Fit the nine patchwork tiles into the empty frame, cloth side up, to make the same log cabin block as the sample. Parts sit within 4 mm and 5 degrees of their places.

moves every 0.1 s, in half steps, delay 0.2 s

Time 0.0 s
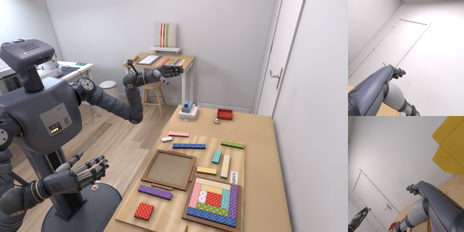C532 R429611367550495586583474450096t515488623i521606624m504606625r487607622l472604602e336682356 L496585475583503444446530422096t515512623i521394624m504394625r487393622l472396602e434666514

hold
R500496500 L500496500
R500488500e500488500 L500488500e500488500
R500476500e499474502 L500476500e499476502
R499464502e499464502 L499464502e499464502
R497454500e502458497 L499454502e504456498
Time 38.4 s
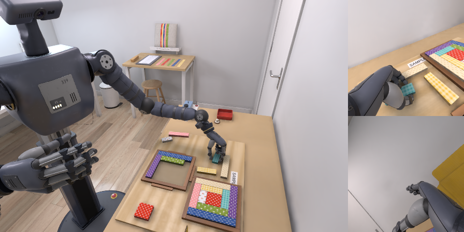C532 R445568333565495576572474436096t515488623i521606624m504606625r487607622l472604602e351639338 L546682436487592463408503540016t515475625i515432626m506456574r490460566l479460559e456636494

Lt500495498i501507498r500500499
L500494500t501490497i502511497m500500497r500500497l500500498
L499484502t501486497i502512497
L493468500500500503500m500500497r500500497l501500497
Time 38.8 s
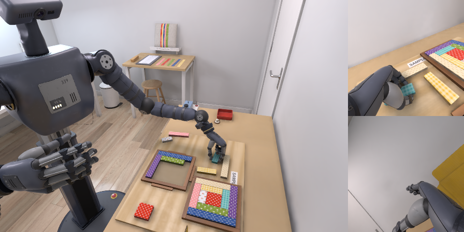C532 R445568333565495576572474436096t515488623i521606624m504606625r487607622l472604602e351639338 L546682436487592463408503540015t515475624i515434625m506456573r490460565l479460559e456636494

L485456497m500500497r500500497
L469454492501498506500t501488497m500500497r500500497l501499498
L449462485503498510500m500500497r500500497l500500498
L426470479505498511500
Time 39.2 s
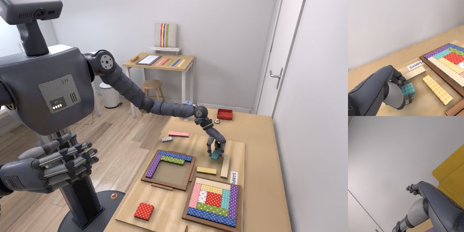C532 R445568333565495576572474436096t515488623i521606624m504606625r487607622l472604602e351639338 L542673435485592463408501539014t515474624i515434626m507456569r490460561l479460556e455636497

L412478476505496511500m500500497r500500497l500500498e456520510
L406488474505496511500
L406494474503496512500
L406498474505498514500m500500497r499499498l500499498
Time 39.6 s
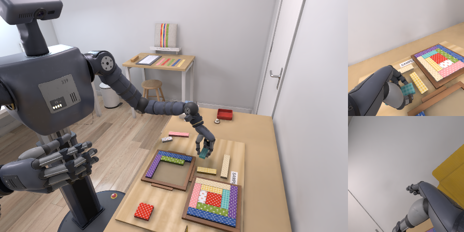C532 R444568333565495576572474436096t515488623i521606624m504606625r487607622l472604602e351639338 L524668431479592466407493536014t515474624i515434626m507456566r491460558l479460553e446640500

L406502474505498514500
L406504474503498512500
L406508474503498512500m500499499r500498499l500499499
L406512474503498512500
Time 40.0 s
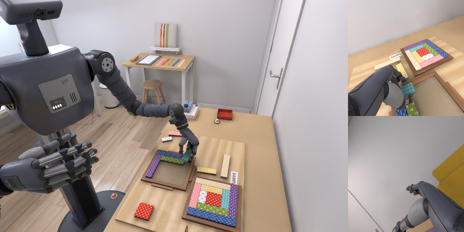C532 R445568333565495576572474436096t515488623i521606624m504606625r487607622l472604602e351639338 L503669425472591468407483534014t515474624i515434626m507456563r490459557l478459552e436643501

L408516473503496512500
L418520477505496511500
L432520481503498510500
L452516488501500508500
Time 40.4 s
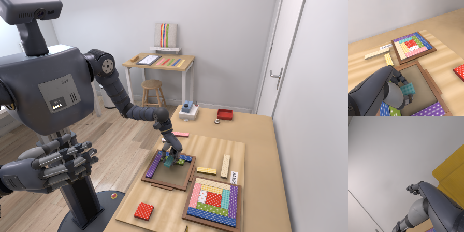C532 R444568333565495576572474436096t515488623i521606624m504606625r487607622l472604602e351639338 L483672420466589470408475530014t515474624i515434626m507455562r490458556l478458551e425646500

L473510493501500506500
L488504496
L497502498502500501500
hold
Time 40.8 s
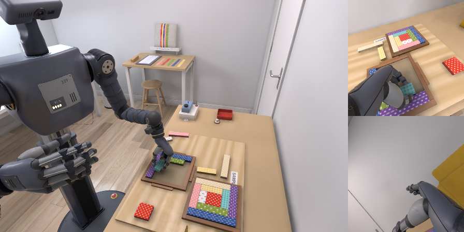C532 R444568333565495576572474436096t515488623i521606624m504606625r487607622l472604602e351639338 L476674418462588470409471530014t515474624i515434626m507455562r490458556l478458551e421647499

L502500501
hold
hold
hold
L504502498498498499500
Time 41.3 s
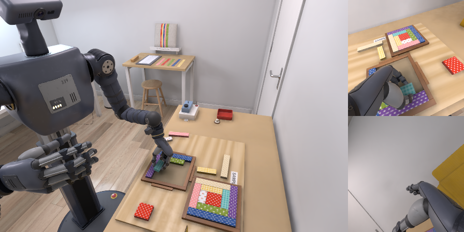C532 R444568333565495576572474436096t515488623i521606624m504606625r487607622l472604602e351639338 L476674418462588471409470530014t515474624i515434626m507455562r490458556l478458551e421647499

L506508495
L504514495
L501516498
L500516500
L499514502
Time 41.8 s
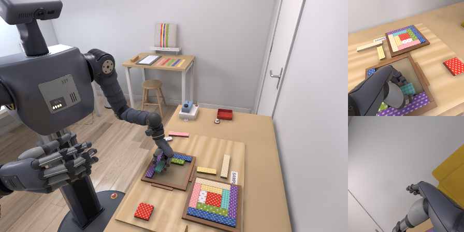C532 R444568333565495576572474436096t515488623i521606624m504606625r487607622l472604602e351639338 L477676417462588470409471529014t515474624i515434626m507455562r490458556l478458551e421647498

L498508506
L497504510t502488497r500499500
L499502509
L499500504
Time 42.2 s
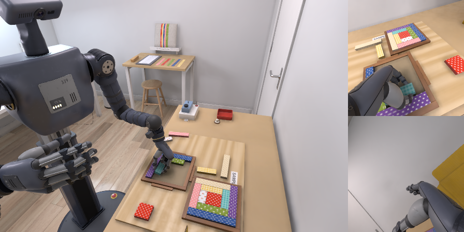C532 R444568333565495576572474436096t515488623i521606624m504606625r487607622l472604602e351639338 L476679418462588470409471529014t515474624i515434626m507455562r490458556l478458551e419647499

hold
hold
Lt501491498i501509497
L503500502t500497499i500503499
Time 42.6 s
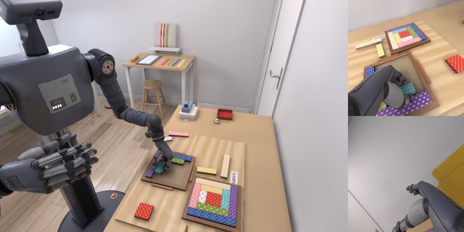C532 R444568333565495576572474436096t515488623i521606624m504606625r487607622l472604602e351639338 L476679419462588470409471529014t516474624i516434626m507455562r490457556l478458551e419647499

Lt500501500i500499500
L502496501t500502500i500498500
L500486500t499503500i500497500
L500476500t499504500i500496500
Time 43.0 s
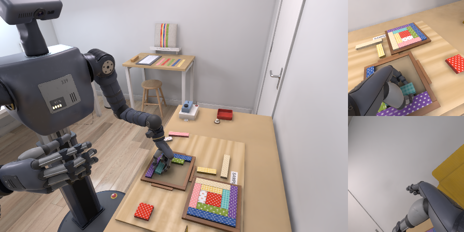C532 R444568333565495576572474436096t515488623i521606624m504606625r487607622l472604602e351639338 L476679419462588470409471529016t516475624i515433626m507455562r490457556l478458551e420647499

L497476493498500499500t499512500i500488500m500501505r500502503l501502502
L495478484498500496500t500519500i500481500m500501506l500501503
L490482466497500493500t500518500i500482500m500500507r500502507l501502506
L487486446498500489500m500500506r500500505l500501504
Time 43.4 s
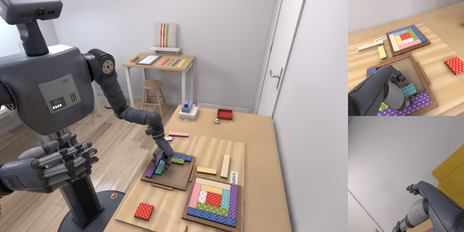C532 R445568333565495576572474436096t515488623i521606624m504606625r487607622l472604602e351639338 L476675418463588469409472529028t515483624i515424626m507456565r490458557l478459552e420647498

L481488424496500485500m500500505r500501503
L475492408496500485500m500501504r500500502l500500502e507510456
L474498402496500485500r500500502e527506463
L476506404496500485500r500500502e542502466
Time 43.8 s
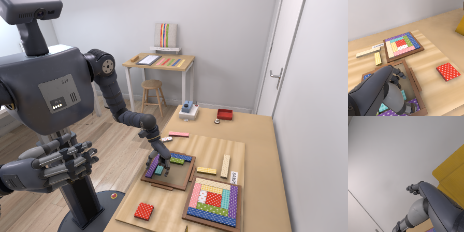C532 R445568333565495576572474436096t515488623i521606624m504606625r487607622l472604602e351639338 L473672405471590467406481529050t515498624i515409626m507456573r490459563l478460557e420650489

L476510404493500485500r500500502l500500501e536502460
L476512406493500485500e537500455
L476514416496500485500l501500501e540496458
L482514430497498488500e539492464
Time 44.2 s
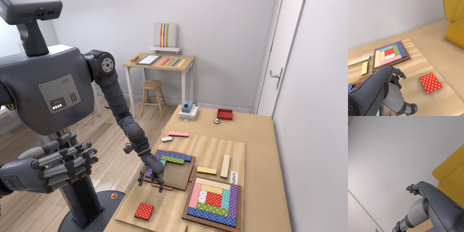C532 R445568333565495576572474436096t515488623i521606624m504606625r487607622l472604602e351639338 L468673383481592464405492530050t515498624i515409626m507457574r490459565l478460559e428650480

L488512452497500490500e526494474
L493508473497500493500e516496485
L495504489
hold
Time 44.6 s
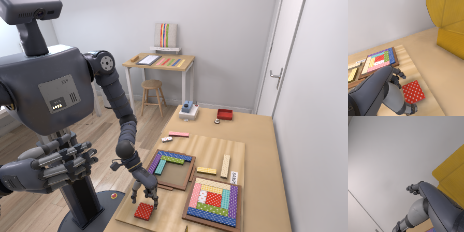C532 R444568333565495576572474436096t515488623i521606624m504606625r487607622l472604602e351639338 L465676370490592463405502530050t515498624i515409626m507457574r490459566l479460559e435649474

hold
hold
hold
L499514502499500502500t500494500i500504500e511498505
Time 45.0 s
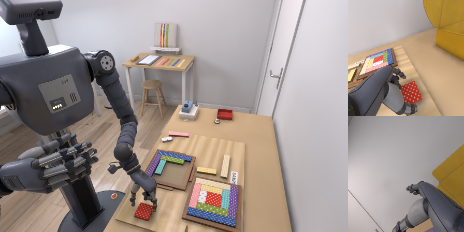C532 R444568333565495576572474436096t515488623i521606624m504606625r487607622l472604602e351639338 L464676369491592462404502529050t515498624i515409626m507457574r490459566l479460559e435649474

L496528502500500503500e511498508
L499528502t500494500
L500518500t500495500i500504500
L499510502t500495500
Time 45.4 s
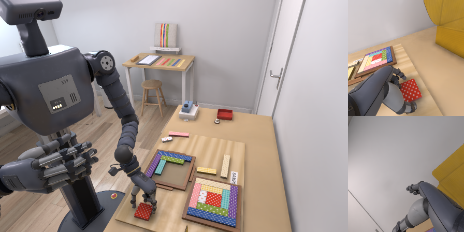C532 R445568333565495576572474436096t515488623i521606624m504606625r487607622l472604602e351639338 L464681369489592462404501529043t515493624i515413626m507457574r490459566l479460559e436648475

Lt500496500i500504500
L500500500t500496500i500504500
Lt500501500i500499500
L500494500t500497500i500503500m500500499
L500484500t500492500i500508500m500500497r500500497l500500497
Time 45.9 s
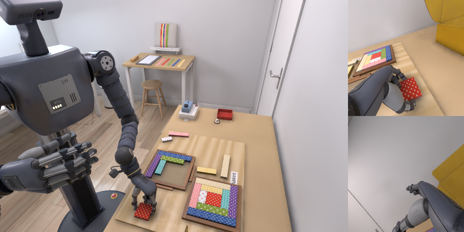C532 R444568333565495576572474436096t515488623i521606624m504606625r487607622l472604602e351639338 L464682369489592462404501529037t515489624i515416626m507457574r490459566l479460559e436649475

L504468505
L507456515499500502500t500491499i500509499m500500497
L515456533501500506500m500500497r500500497l501500498
L524464549503500507500m500500497l501499498
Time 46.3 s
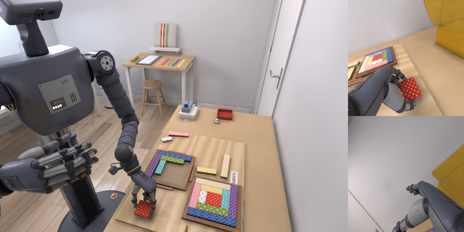C532 R444568333565495576572474436096t515488623i521606624m504606625r487607622l472604602e351639338 L465676371489592462404501529036t515488625i515417626m507457571r490459563l479460557e437648476

L534472569503500507500m500500497r500500497l500499498e531484559
L538480584503502507500m500500497r500500497l500500498e533476578
L540490591501502508500e527472586
L540498591501500508500i501508500m500500497r500499497l500499498e522468585
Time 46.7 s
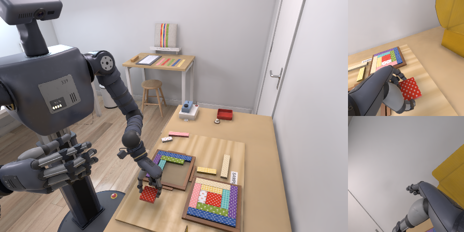C532 R444568333565495576572474436096t515488623i521606624m504606625r487607622l472604602e351639338 L471669385484592463405496530036t515488624i515418625m507457567r490459560l479460554e442645488

L542502589503500507500
L542506589504500508500
L542512589503500510500m500499498r499499499l500499499
L540516588501500508500
